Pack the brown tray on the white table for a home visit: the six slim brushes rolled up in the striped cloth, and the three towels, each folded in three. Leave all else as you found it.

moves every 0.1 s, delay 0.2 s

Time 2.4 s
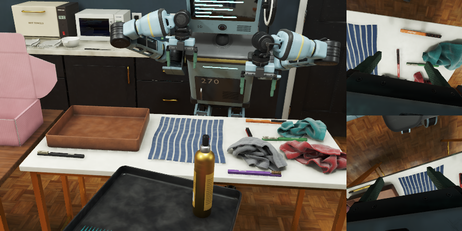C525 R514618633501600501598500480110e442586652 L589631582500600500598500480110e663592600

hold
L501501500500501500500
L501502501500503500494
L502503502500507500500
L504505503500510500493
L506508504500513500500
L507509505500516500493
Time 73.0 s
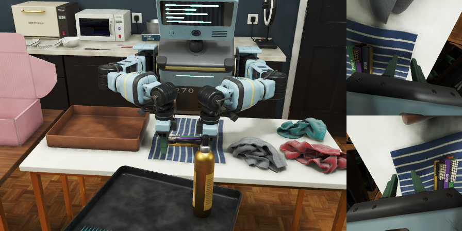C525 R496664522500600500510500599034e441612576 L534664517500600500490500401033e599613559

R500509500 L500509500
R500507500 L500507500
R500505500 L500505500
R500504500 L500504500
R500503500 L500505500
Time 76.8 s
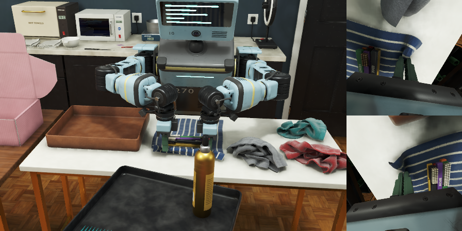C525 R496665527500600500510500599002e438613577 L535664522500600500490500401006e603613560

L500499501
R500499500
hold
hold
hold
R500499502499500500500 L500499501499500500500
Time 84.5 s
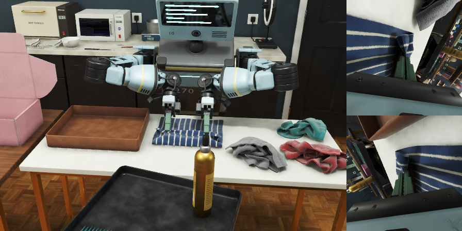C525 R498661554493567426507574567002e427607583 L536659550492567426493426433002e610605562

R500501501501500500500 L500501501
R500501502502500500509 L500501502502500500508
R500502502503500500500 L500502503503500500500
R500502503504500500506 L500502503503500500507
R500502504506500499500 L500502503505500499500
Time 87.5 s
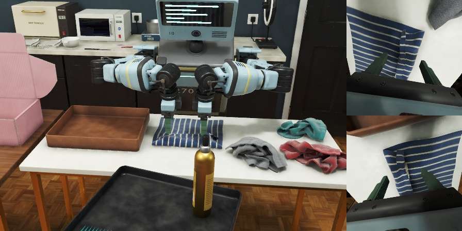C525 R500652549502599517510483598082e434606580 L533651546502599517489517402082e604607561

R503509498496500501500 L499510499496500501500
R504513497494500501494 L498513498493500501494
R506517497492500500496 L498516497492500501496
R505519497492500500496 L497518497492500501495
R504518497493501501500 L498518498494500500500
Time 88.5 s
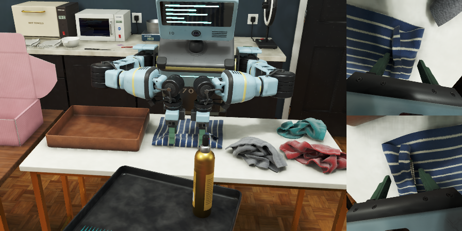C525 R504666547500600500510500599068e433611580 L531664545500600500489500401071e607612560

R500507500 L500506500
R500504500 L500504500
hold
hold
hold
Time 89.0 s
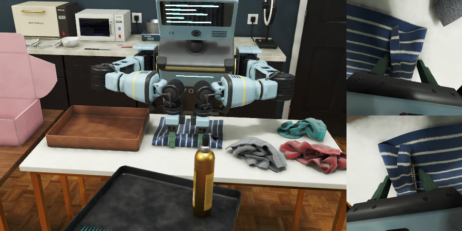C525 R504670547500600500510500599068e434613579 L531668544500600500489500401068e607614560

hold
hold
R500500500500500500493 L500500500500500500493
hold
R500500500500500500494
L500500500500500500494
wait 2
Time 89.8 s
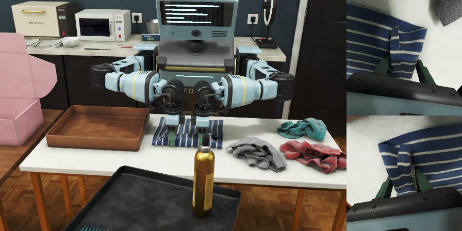C525 R504670547500600500510500599055e433613579 L531668544500600500489500401061e607614560

hold
hold
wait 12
R500500500500500500493 L500500500500500500493
hold
L500500500500500500493
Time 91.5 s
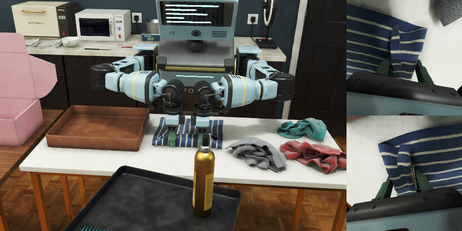C525 R504670547500600500510500599054e433613579 L531668544500600500489500401055e607614560

hold
hold
hold
R500500500500500500493 L500500500500500500493
hold
R500500500500500500493 L500500500500500500493
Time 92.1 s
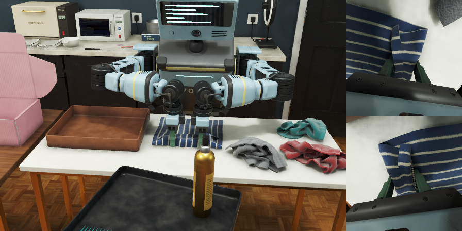C525 R504670547500600500510500599046e434613579 L531668544500600500489500401040e607614560

hold
L500501502500499500493
L500501503500499500504
R500501506501500500493
hold
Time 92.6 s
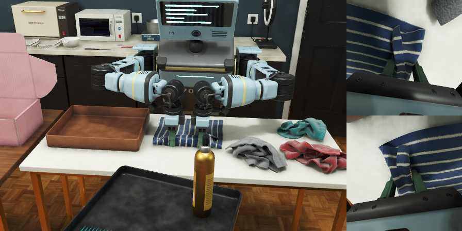C525 R504669546500600500511500599039e434612579 L531668543500600499489499401039e607614560

R501501504
hold
R501501505501499500500
hold
hold
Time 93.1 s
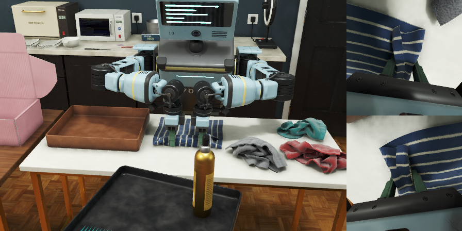C525 R504669546500600499511501599039e433612579 L531668543500600499489499401039e607614560

hold
hold
hold
hold
hold
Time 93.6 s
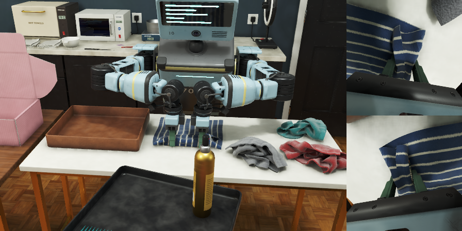C525 R504669546500600499511501599039e433612579 L531668544500600499489499401039e607614560

hold
hold
hold
hold
hold
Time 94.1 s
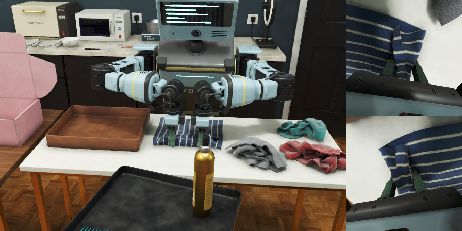C525 R504669546500600499511501599039e433612579 L531668544500600499489499401039e607614560

hold
hold
hold
hold
hold
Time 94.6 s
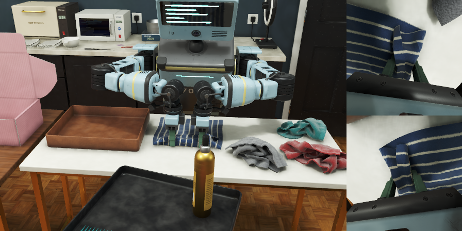C525 R504669546500600499511501599039e433612579 L531668543500600499489499401039e607614560

hold
hold
hold
hold
hold
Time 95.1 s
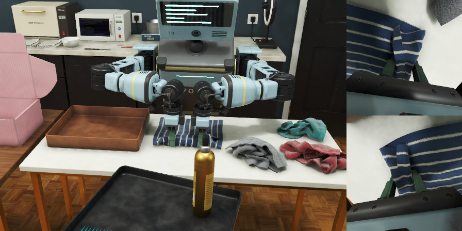C525 R504669546500600499511501599039e433612579 L531668543500600499489499401039e607614560

hold
hold
hold
hold
hold
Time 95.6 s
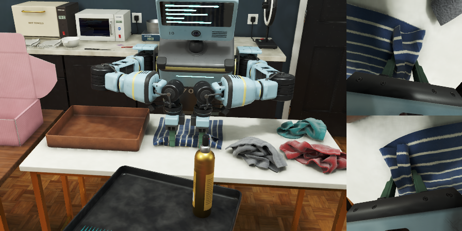C525 R504669546500600499511501599039e433612579 L531668543500600499489499401039e607614560

hold
hold
hold
hold
hold
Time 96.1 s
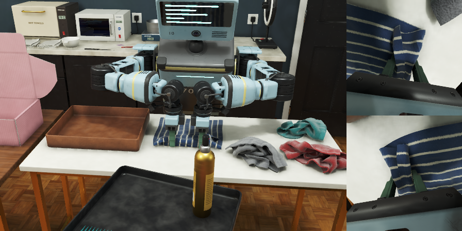C525 R504669546500600499511501599039e433612579 L531668543500600499489499401039e607614560

hold
hold
hold
hold
hold
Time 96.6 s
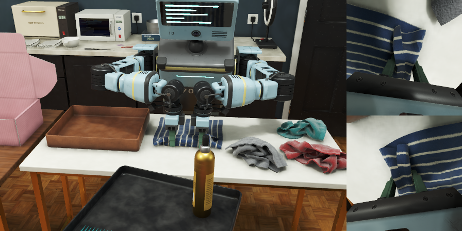C525 R504669546500600499511501599039e433612579 L531668544500600499489499401039e607614560

hold
hold
hold
hold
hold
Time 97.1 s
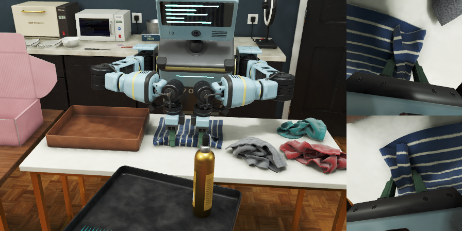C525 R504669546500600499511501599039e433612579 L531668544500600499489499401039e607614560

hold
hold
hold
hold
hold
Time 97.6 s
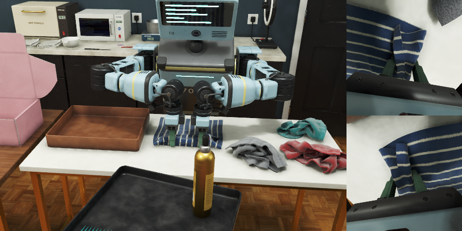C525 R504669546500600499511501599039e433612579 L531668544500600499489499401039e607614560

hold
hold
hold
hold
hold
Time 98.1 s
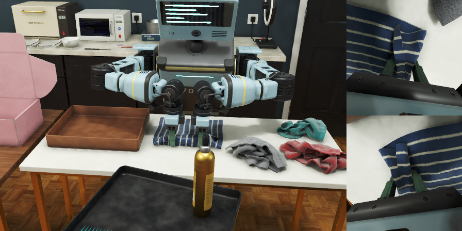C525 R504669546500600499511500599039e433612579 L531668544500600500489500401039e607614560

hold
hold
hold
hold
hold
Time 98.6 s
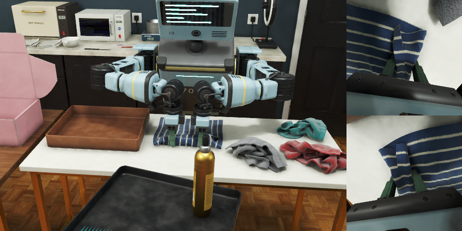C525 R504669547500600499511501599039e433612579 L531668544500600500489500401039e607614560

hold
hold
hold
hold
R501500506500499500500 L500500504499500500500
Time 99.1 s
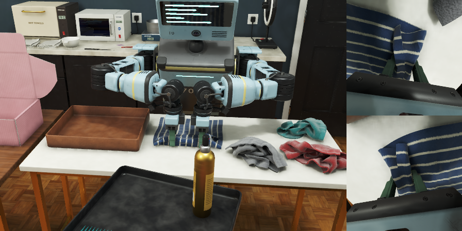C525 R504669546500600499511501599039e433612579 L531668544500600499489499401039e607614560

R501500506498499501500 L500499504498500500500
R501499504495499501500 L500498502495499500500
R500497501493499501500 L500497499492499501500
R500495500489499501504 L499495498489500501500
R501495501488499501500 L500494498487500501500e505490502
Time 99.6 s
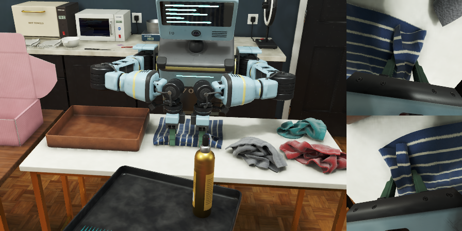C525 R504669546499600494511506599039e433612580 L531668544500600494489494401039e607614560

R501495502487499501500 L500494499486500501500e505490502
R500495501487499502500 L500494498486499501500e505490502
R500496499487499502500 L499495497486499502500
R500496499487500502500 L500495497486499502500
R501496500487500501500 L500495497485500501500
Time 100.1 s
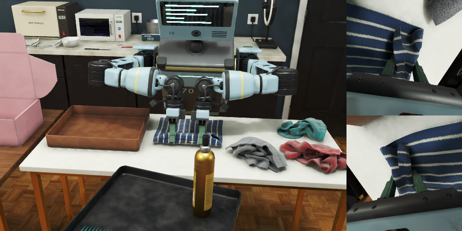C525 R503666546497596471510529595039e431609581 L531665544497596472489472405039e610609561

R501496500487499501500 L500495497485500501500
R500497500487499502500 L499496498486499501500
R500497500487499502500e502494500 L499496498486499502500e497499500
R500497500487500502500e502495500 L500495498486499502500e497496500
R501497500487500501500 L500495498485499501500
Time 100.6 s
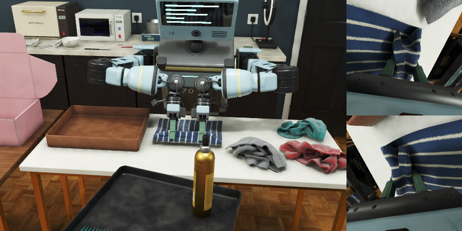C525 R503665545495586449509551585039e430608582 L531664543495586450490450414039e610607562

R501497500487499501500 L500496498485500501500
R500498500487499502500 L500497498486500502500
R500498500488500502500 L500497498488499502500
R500499500490500501500 L500497498490499501500
R500499501493500501500 L500498499492499501500
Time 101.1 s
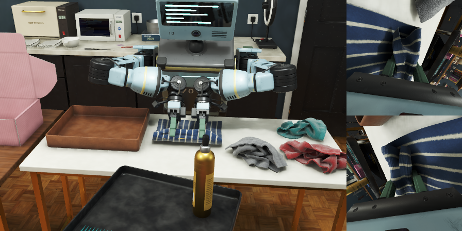C525 R503663545493571430508570571039e432607581 L531662542492572431492430429039e609606561

R500500501496499501500 L500498499494499501500
R501500501498499501500 L500499499
hold
hold
hold
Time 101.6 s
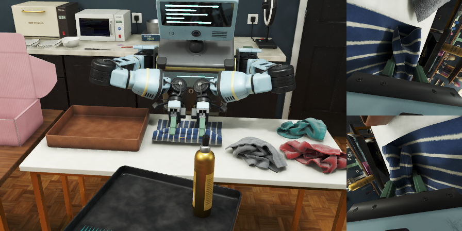C525 R503662544492564424507577564039e433608580 L531661542492565424493424436039e607607561

hold
hold
hold
hold
hold
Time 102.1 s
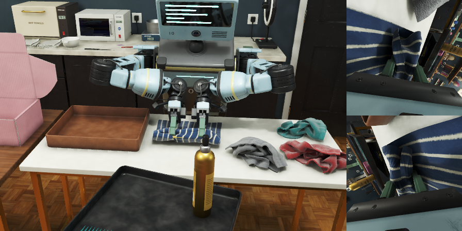C525 R503662544492564423507577563039e433608580 L531661542492564424493423436039e607606561

hold
hold
hold
hold
hold
hold
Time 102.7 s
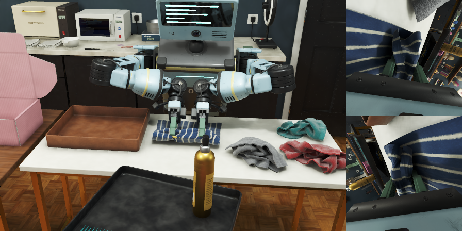C525 R503662544492564423507577564039e433608580 L531661542492564424493423436039e607607561

hold
hold
hold
hold
hold
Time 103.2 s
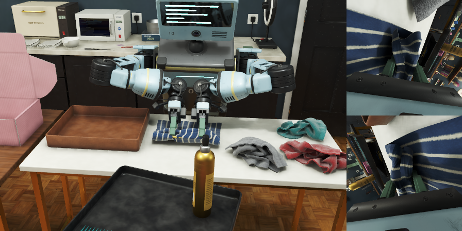C525 R503662544492564423507577564039e433608580 L531661542492564424493423436039e607607561

hold
hold
hold
hold
hold
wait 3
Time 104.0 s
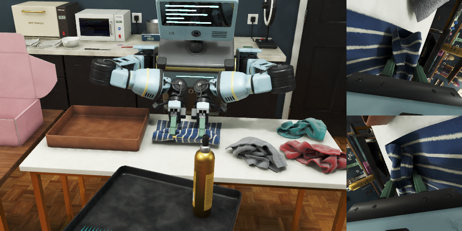C525 R503662544492564424507577564039e433608580 L531661542492564424493423436039e607607561

hold
hold
hold
hold
hold
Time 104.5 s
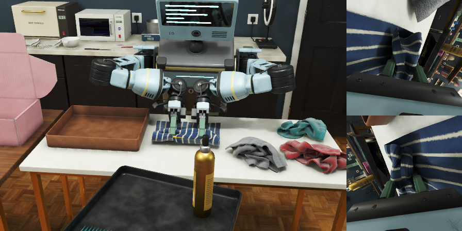C525 R503662544492564424507577564039e433607580 L531661542492564424493424436039e607607561

hold
hold
hold
hold
hold
hold
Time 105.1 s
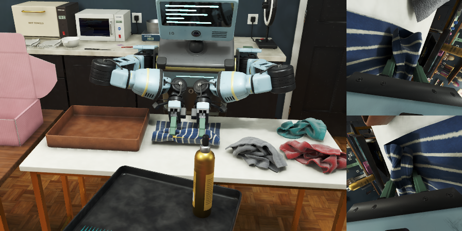C525 R503662544492564424507577564039e433607580 L531661542492564424493423436039e607607561

hold
hold
hold
hold
hold
hold
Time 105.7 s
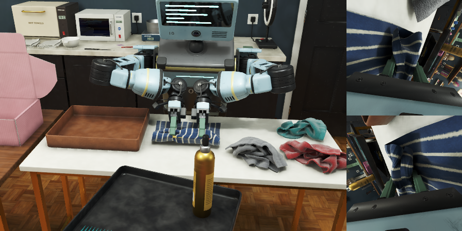C525 R503662544492564424507577564039e433608580 L531661542492564424493423436039e607607561

hold
hold
hold
hold
hold
hold
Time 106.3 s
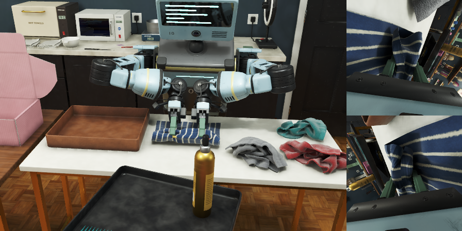C525 R503662544492564424507577564039e433608580 L531661542492564424493423436039e607607561

hold
hold
hold
hold
hold
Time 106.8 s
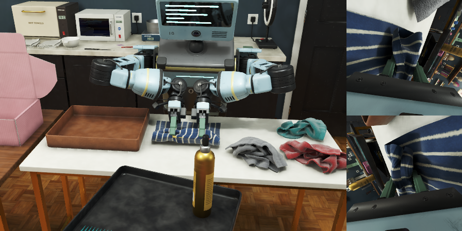C525 R503662544492564424507577564039e433608580 L531661542492564424493424436039e607607561

hold
hold
hold
hold
hold
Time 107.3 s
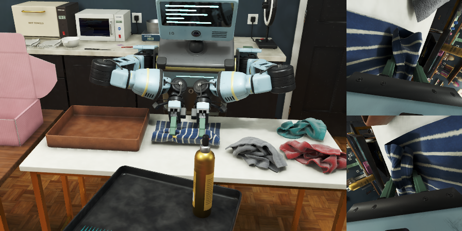C525 R503662544492564423507577563039e433608580 L531661542492564424493423436039e607607561

hold
hold
hold
hold
hold
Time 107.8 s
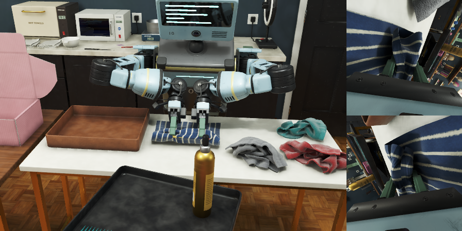C525 R503662544492564424507577564039e433608580 L531661542492564424493423436039e607607561

hold
hold
hold
hold
hold
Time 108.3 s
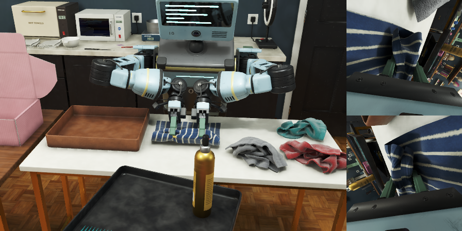C525 R503662544492564424507577564039e433608580 L531661542492564424493424436039e607607561

hold
hold
hold
hold
hold
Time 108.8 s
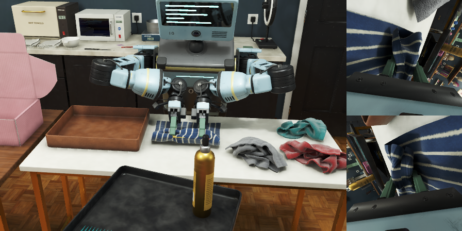C525 R503662544492564424507577564039e433608580 L531661542492564424493424436039e607607561

hold
hold
R501502502501500500513
hold
R500501502
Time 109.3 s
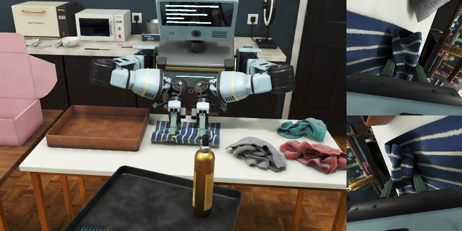C525 R503662544492564424507577564039e433608580 L531661542492565424493424436039e607607561

hold
hold
hold
R500499501
R500498503
R501496505
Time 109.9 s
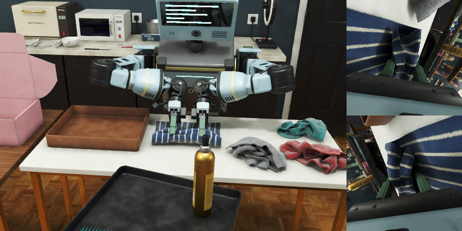C525 R503662545492564424507576564052e433608580 L531661542492565424493424436039e606607561

R501494507
R501492509501500500500e502491500
R501492509503500500505
R501492507506500499500
R500493504510500499505
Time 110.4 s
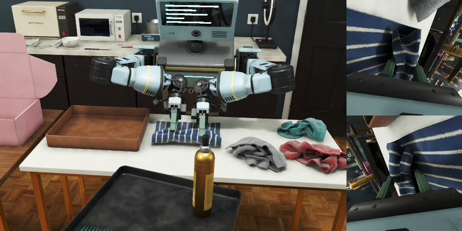C525 R504659548492565425507576565052e434606580 L531661542492565424493424436039e606607561

R500493501513500499500
R500495500516500499505
R500495499517500498500
R500495498518500498500
R500497498518500498500
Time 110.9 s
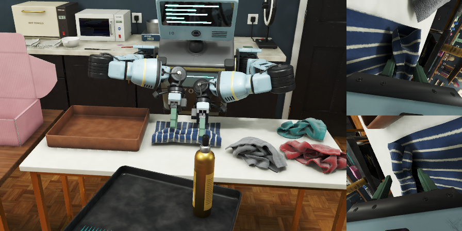C525 R504656550493581442508559580066e431602582 L531661542492565424493424436039e606607561

R500498498518500498500e501499500
R500499497518500498500
R500500496518500498503
R500502497518499498500
R500501497518500498500
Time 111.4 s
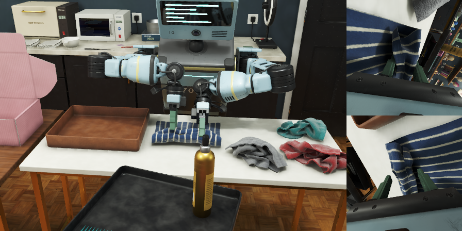C525 R504654548497596472510528595066e430602583 L531661542492565424493424436039e606606561

R500501496518500498500
R499501496518500498500
R499501497518500498500
R500500497518500498500
R500500496518500499500e515504494
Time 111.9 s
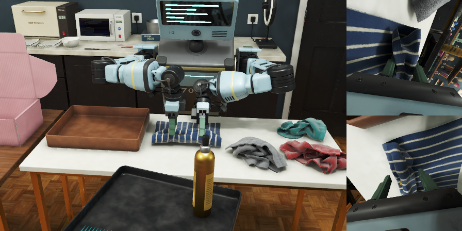C525 R504655547501600506510494599069e435607580 L531661542492565424493424436039e606606561

R500499496518500499500
R499499496517500499500
R499501497517500498495e518505494
R500503499517500498500e520501494
R500504500516500499496e520501495
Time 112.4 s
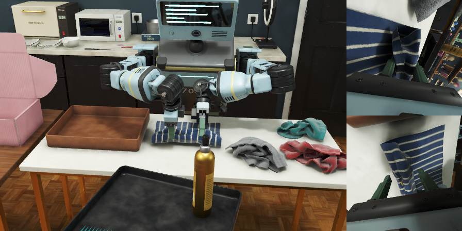C525 R503655545504592539509461591068e444610576 L531661542492565424493424436039e606607561

R500506500513500499500e517502496
R500507501511500499500e514503497
R500505501508500500500e511504498
R500504501505500500500e508502498
Re503501499
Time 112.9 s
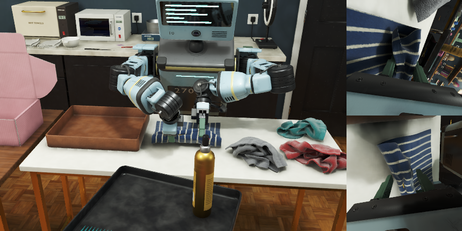C525 R503657545507578562508438578060e453612573 L531661542492565424493424436039e606607561

R500500500500500500497
R500500500500500500497
hold
hold
hold
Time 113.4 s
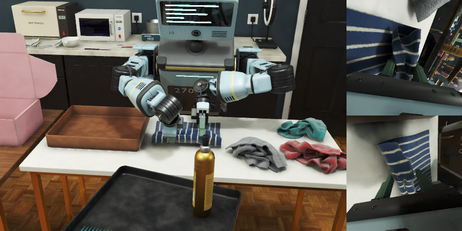C525 R503658545507576564508436576057e455612573 L531661542492565424493424436039e606606561

hold
hold
hold
hold
hold
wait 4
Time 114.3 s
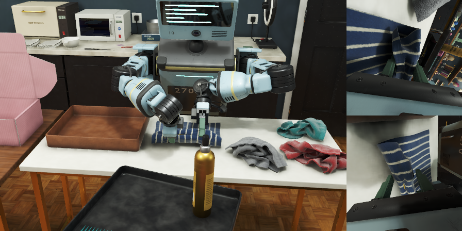C525 R503658545507577564508436576057e455612573 L531661542492565424493424436039e606607561

hold
hold
hold
hold
hold
